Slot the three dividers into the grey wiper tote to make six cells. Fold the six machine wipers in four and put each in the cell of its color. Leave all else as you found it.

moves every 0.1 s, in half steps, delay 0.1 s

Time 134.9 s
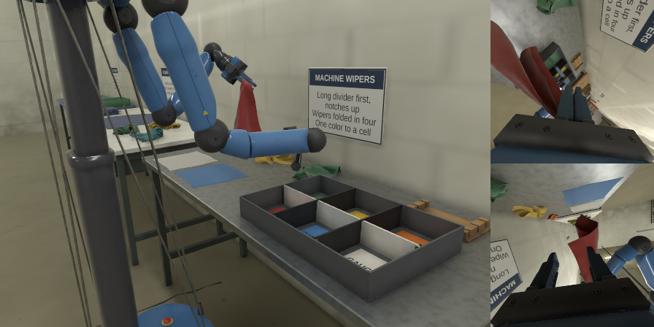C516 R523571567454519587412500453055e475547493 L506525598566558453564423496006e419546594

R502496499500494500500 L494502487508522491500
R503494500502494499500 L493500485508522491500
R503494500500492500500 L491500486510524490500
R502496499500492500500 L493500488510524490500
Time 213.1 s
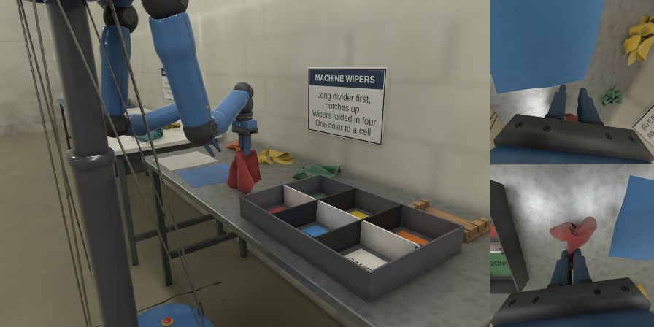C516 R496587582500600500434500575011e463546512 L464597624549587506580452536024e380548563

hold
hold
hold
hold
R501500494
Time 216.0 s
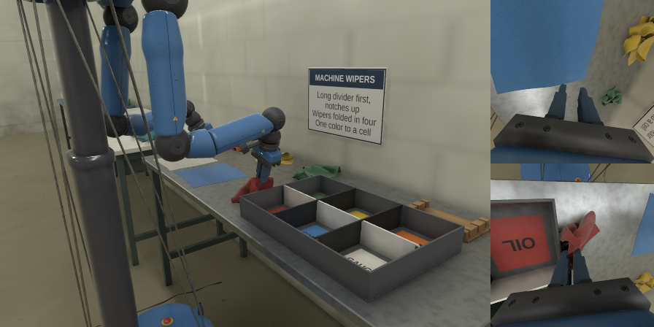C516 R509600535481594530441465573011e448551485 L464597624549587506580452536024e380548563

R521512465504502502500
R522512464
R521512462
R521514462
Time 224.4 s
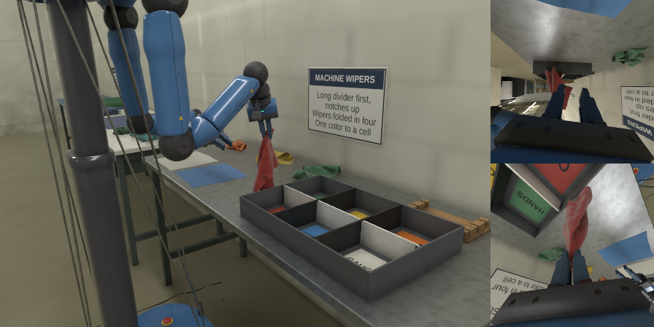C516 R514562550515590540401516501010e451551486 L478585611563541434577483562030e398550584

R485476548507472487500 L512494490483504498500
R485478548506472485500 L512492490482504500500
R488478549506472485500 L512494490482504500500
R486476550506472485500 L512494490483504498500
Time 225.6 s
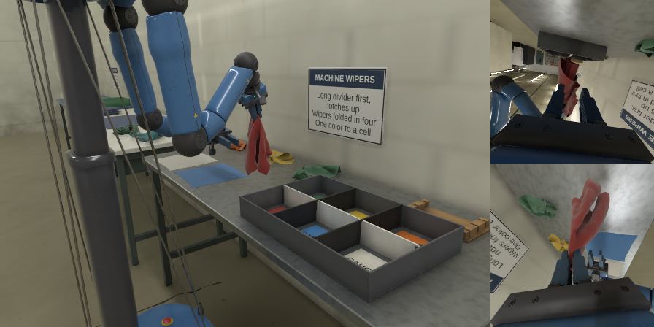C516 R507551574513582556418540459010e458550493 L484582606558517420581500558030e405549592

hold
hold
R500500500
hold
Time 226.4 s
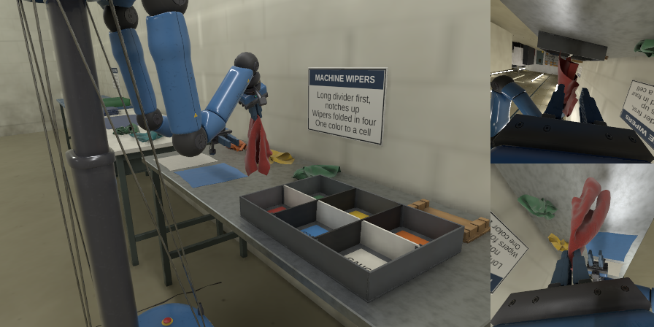C516 R507551574513582556418540460010e458550493 L484582606558517420581500559030e405549592

hold
hold
hold
hold
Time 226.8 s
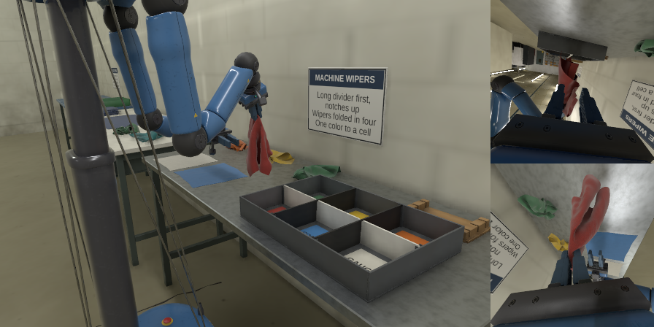C516 R507551574513582556418540460010e458550493 L484582606558517420581500559030e405549592

hold
hold
hold
hold
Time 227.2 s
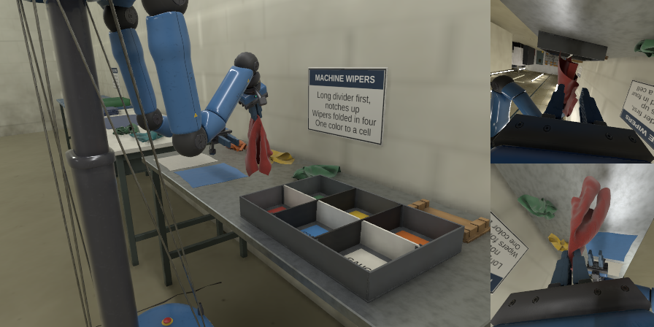C516 R507551574513582556418540460010e458550493 L484582606558517420581500559030e405549592

hold
hold
hold
hold
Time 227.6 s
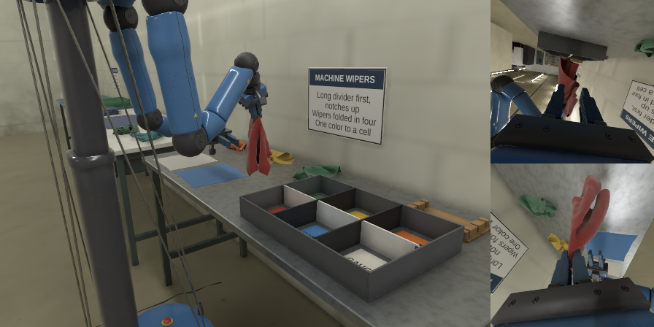C516 R507551574513582556418540460010e458550493 L484582606558517420581500559030e405549592

hold
hold
hold
hold
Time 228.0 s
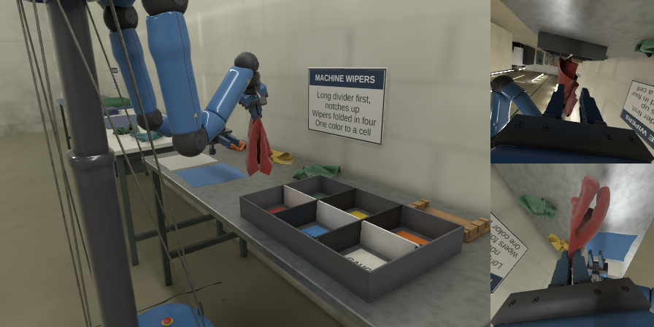C516 R507551574513582556418540460010e458550493 L484582606558517420581500559030e405549592

hold
hold
hold
hold
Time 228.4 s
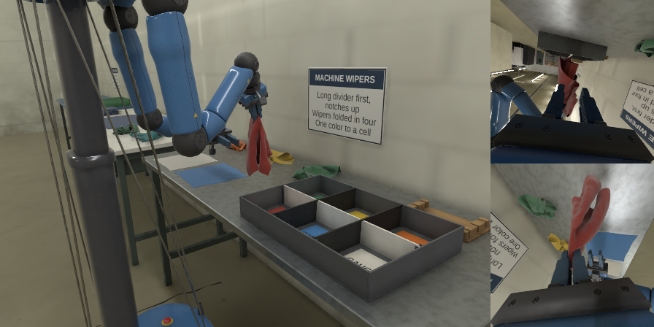C516 R507551574513582556418540460010e458550493 L484582606558517420581500559030e405549592

hold
hold
hold
hold
hold
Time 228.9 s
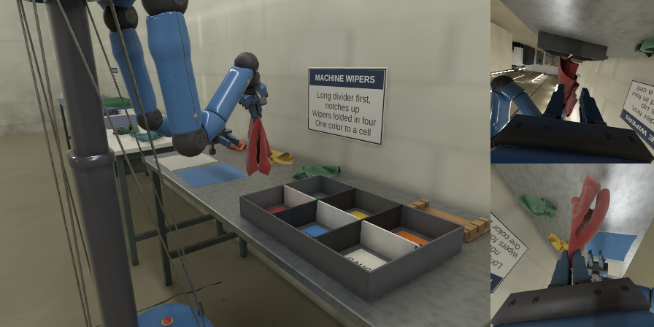C516 R507551574513582556418540460010e458550493 L484582606558517420581500559030e405549592

hold
hold
hold
L502494499503502500508
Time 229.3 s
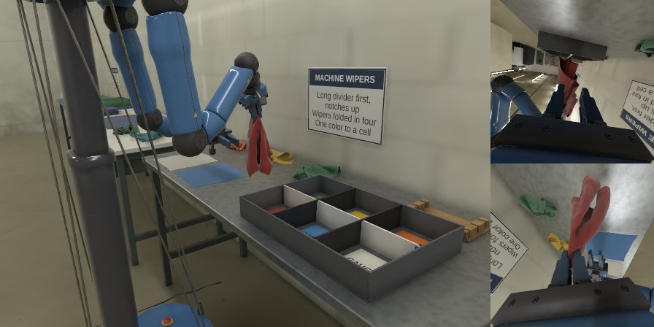C516 R507551574513582556418540460010e458550493 L484582606558517420581500559030e405549592

L504488499504502502500
L509480498505504503500
L513474497508506504500
L516466497511508507500
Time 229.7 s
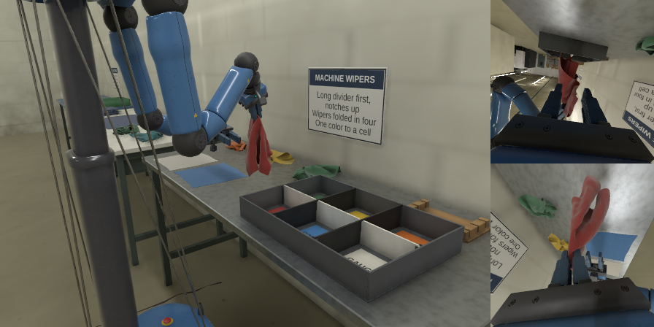C516 R507551574513582556418540460010e458550493 L486579606555521419583499556038e405549592

L519462498512510508500
L519460498513510507500
L519458498512510506500
L519458498511510507500
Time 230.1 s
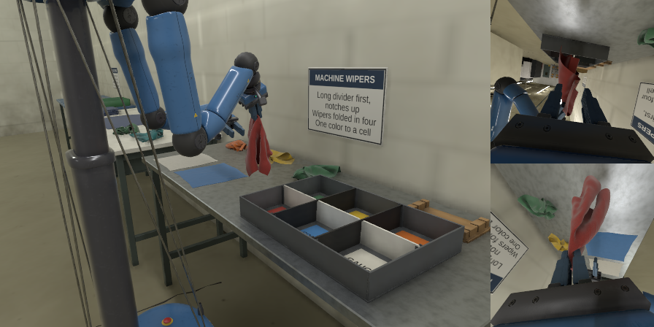C516 R507551574513582556418540460010e458550493 L490569605547533418587499549038e409548594

L519460498512510508500
L517462496513510507500
L518466493512510506500
L518474490509510505500
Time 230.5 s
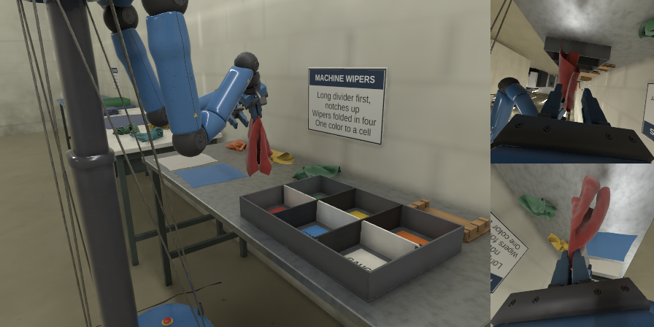C516 R507551574513582556418540460010e458550493 L494561604539543419591499543038e415546597

L517484483508508507500
L518496475
L517504471
L513510471
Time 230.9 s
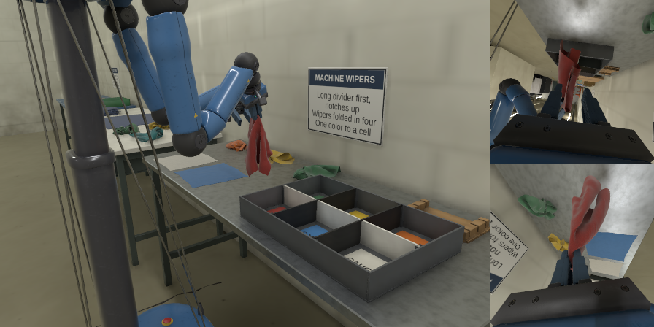C516 R507551574513582556418540460010e458550493 L498560600534547419592500539038e417546597

L510512474
L509510480
L506508485
hold
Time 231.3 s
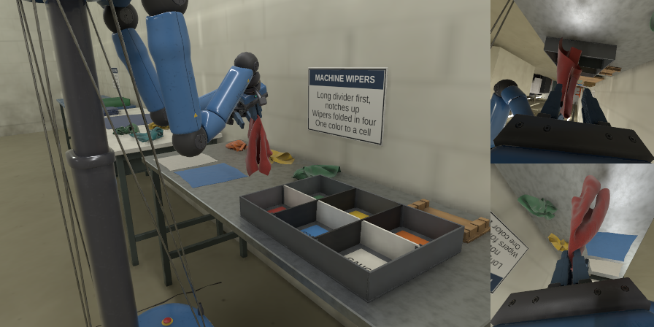C516 R507551574513582556418540460010e458550493 L500562595534547419592500539038e417546595

hold
hold
hold
hold
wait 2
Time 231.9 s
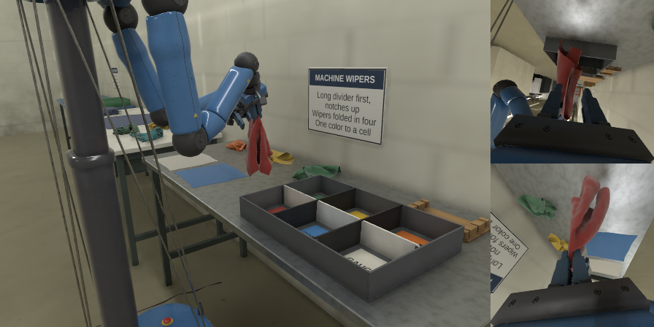C516 R507551574513582556418540460010e458550493 L500562595535547419592500539038e417546595

hold
hold
hold
L503502495
L506506488
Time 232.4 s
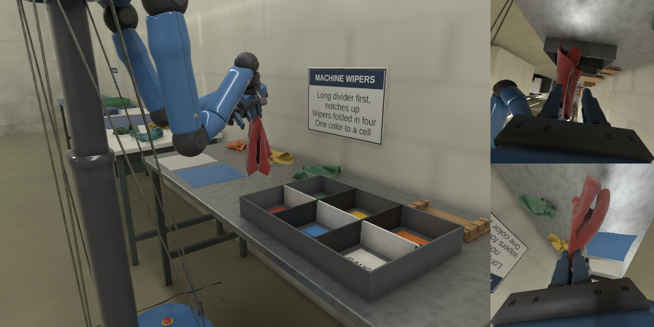C516 R507551574513582556418540460010e458550493 L501562595535547419592500539038e417546595

L508510481502502499500
L510512477
L511514476
L510514477
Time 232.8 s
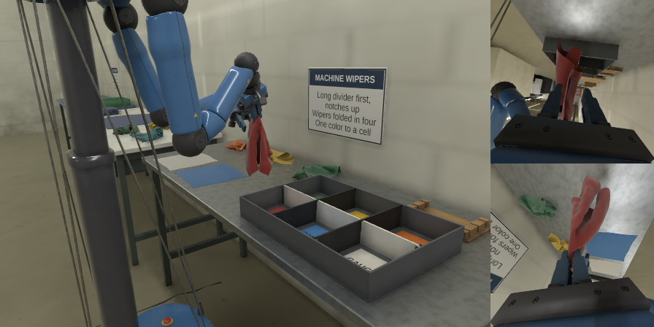C516 R507551574513582556418540460010e458550493 L502564590534547419592499538038e417547593

L508510481
L506506488
L502504493
hold
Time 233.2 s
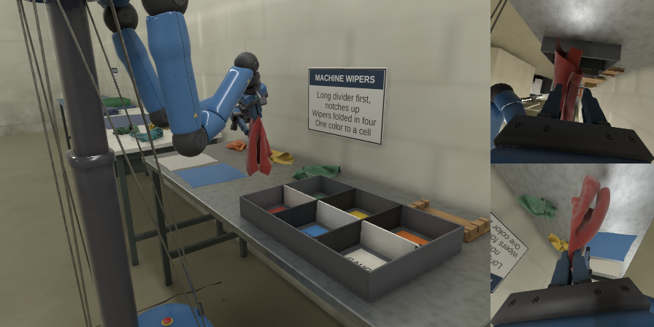C516 R507551574513582556418540460010e458550493 L504567587534547419592499538038e417547592

hold
hold
L500498500500500500462
hold
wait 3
